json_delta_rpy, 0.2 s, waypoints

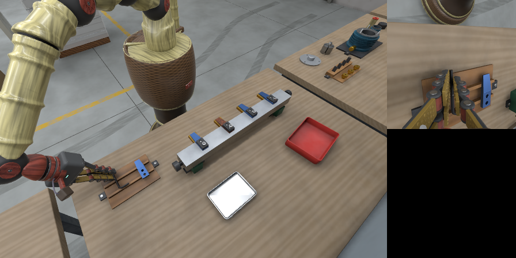R 316 -621 911, 16 49 -86, 26 82 51, 6. Base. Camera 720 -649 1501, -37 48 -80, 81 59 -3

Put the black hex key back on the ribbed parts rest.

{"arm": {"position": {"x": 0.1, "y": 0.1, "z": -0.1}, "rotation": {"roll": -0.1, "pitch": 0.0, "yaw": 0.0}, "grip": 0.12}}
